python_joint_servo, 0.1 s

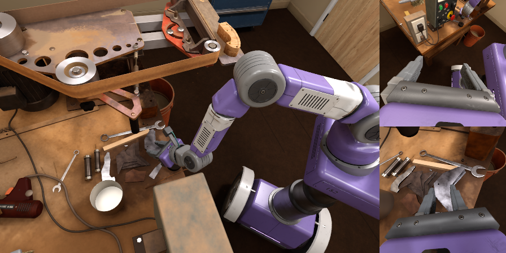R joints 66 54 7 97 48 -49 157, 228 -683 797, -11 -73 -67, -99 15 -1, 36. L joints -11 25 -10 109 41 55 63, 428 24 1112, -3 -75 -67, -100 4 0, 94. Torso joints 283. Camera 542 -491 1567, -51 -13 -85, -44 89 13
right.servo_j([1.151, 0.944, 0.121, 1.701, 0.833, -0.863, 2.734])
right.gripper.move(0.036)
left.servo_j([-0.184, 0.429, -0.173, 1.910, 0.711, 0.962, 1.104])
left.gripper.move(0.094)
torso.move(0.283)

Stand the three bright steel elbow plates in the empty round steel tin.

right.servo_j([1.149, 0.942, 0.120, 1.703, 0.837, -0.867, 2.730])
right.gripper.move(0.001)
